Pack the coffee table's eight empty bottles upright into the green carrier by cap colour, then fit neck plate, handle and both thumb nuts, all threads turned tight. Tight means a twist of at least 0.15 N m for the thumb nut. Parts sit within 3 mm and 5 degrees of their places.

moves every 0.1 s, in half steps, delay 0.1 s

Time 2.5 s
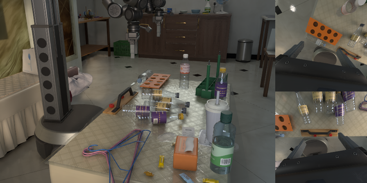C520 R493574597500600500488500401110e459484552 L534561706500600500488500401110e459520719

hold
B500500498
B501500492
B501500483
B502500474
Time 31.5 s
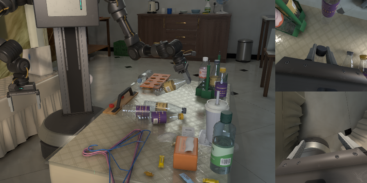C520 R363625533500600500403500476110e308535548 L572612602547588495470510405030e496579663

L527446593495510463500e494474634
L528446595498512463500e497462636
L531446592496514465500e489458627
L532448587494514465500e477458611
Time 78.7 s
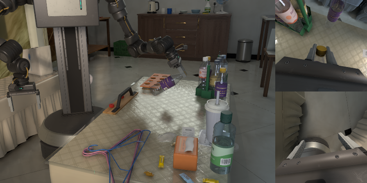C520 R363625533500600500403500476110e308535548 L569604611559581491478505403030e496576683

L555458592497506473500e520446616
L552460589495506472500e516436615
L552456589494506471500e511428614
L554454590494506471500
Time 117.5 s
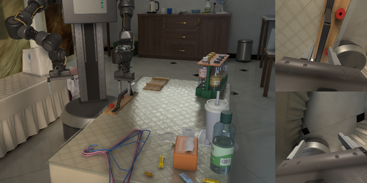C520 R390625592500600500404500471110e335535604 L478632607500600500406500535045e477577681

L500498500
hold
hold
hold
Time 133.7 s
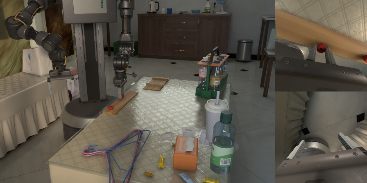C520 R390625592500600500404500471110e335535604 L471642620500600500477500403027e476583698

L529462485499478499500
L551466476499470499500
L569468470500464497500
L583468467500462497500
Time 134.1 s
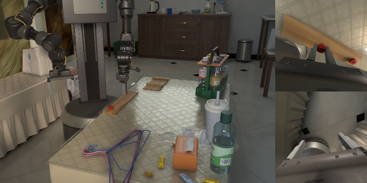C520 R390625592500600500404500471110e335535604 L481634616501600499498499400027e479582694

L589468466497462497500
L593468467497464497500
L596468470497464497500
L599468470497462497500
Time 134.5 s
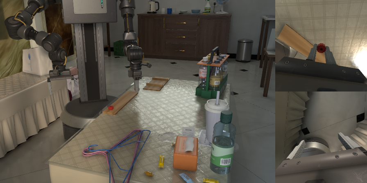C520 R390625592500600500404500471110e335535604 L500628608502600498525497403027e487579686

L599468473497462497500
L599464478497464497500
L601462482499462499500
L601462485497462500500
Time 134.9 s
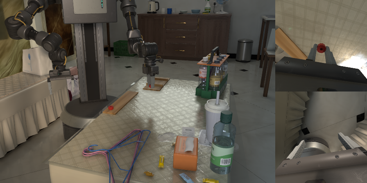C520 R390625592500600500404500471110e335535604 L519621604504600497548496412027e494575680

L603460487496462499500
L599460491497464497500
L600458495499464499500
L599456500497464500500
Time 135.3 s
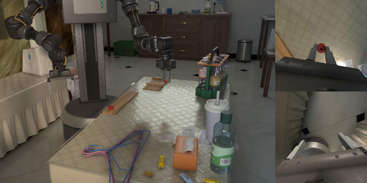C520 R390625592500600500404500471110e335535604 L543612601505600497572494431027e507566672

L598454504497462500500
L598452510497462500500
L594452514497464500500
L593452518499464501500
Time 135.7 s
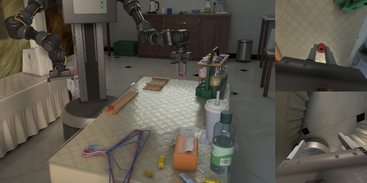C520 R390625592500600500404500471110e335535604 L562603602505600496587493451027e515559668

L595450523499462501500
L592448528499462501500e557458499
L589448536499464501500e554458505
L583450542499464501500e553456507
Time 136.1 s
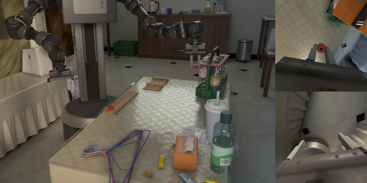C520 R390625592500600500404500471110e335535604 L582593607505600497597494477027e527550666

L581452545500462503500e550454507
L571462549502464504500e547458510
L561474551502466504500
L545492545503470505500
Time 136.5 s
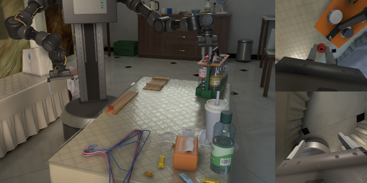C520 R390625592500600500404500471110e335535604 L598584617503600498600497504027e538540668

L527514529503478505500
L511520515503486503500
L502512504
hold
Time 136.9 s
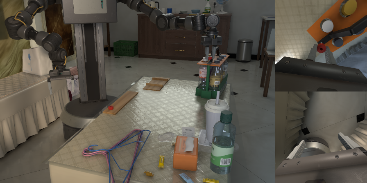C520 R390625592500600500404500471110e335535604 L603586623500600500598500519027e542535669

L500498500500500500500
hold
L500500500
L499504501
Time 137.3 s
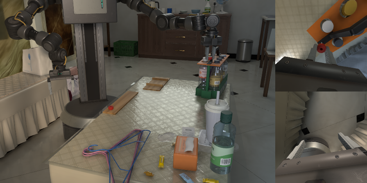C520 R390625592500600500404500471110e335535604 L603586623500600500598500519027e542535669

L500508503
L500512503
L500514500
L500512500
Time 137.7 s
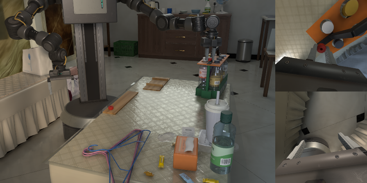C520 R390625592500600500404500471110e335535604 L603588623500600500598500519027e542536669

hold
hold
hold
L500504500
L500508500
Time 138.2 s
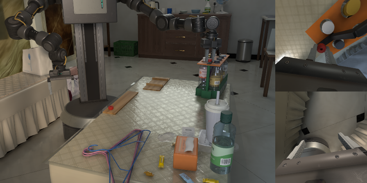C520 R390625592500600500404500471110e335535604 L603589623500600500598500519027e542536669

hold
L500502500500506500500
L500500500500544500500
L500500500500584500500
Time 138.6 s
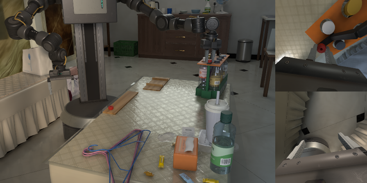C520 R390625592500600500404500471110e335535604 L603590623500600500599500517027e542536669

L499500501500602500500
L499500501500606500500
L499500501500610500500
L500500503500608500500
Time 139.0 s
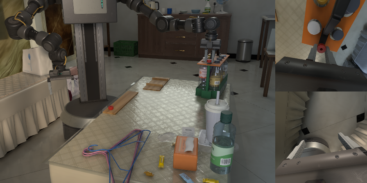C520 R390625592500600500404500471110e335535604 L603590623500600500582500443027e542539672

L500500503500608500500
L501500501501608499500e516486509
L501500501501608499500
L501500501500608500500
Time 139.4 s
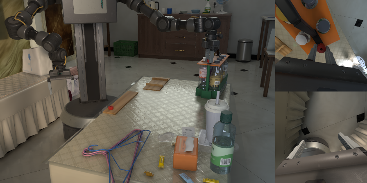C520 R390625592500600500404500471110e335535604 L603590623500600500517500401027e545537674

L501500501501608501500
L501500501501608501500
L501500501500608500500
L503500500500608500500
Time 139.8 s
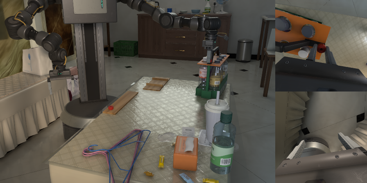C520 R390625592500600500404500471110e335535604 L603590624500600500450500413027e548533675

L503500500500608500500
L503500500500608500500
L501500499500608500500
L501500499500608500500
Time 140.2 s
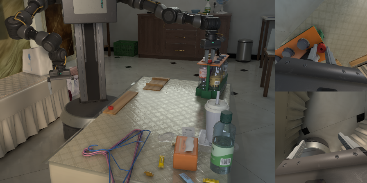C520 R390625592500600500404500471110e335535604 L603590624500600500401500484027e553523675

L501500499500608500500
L501500499500608500500
L501500499500606500500
L500500497500608500500e499502499
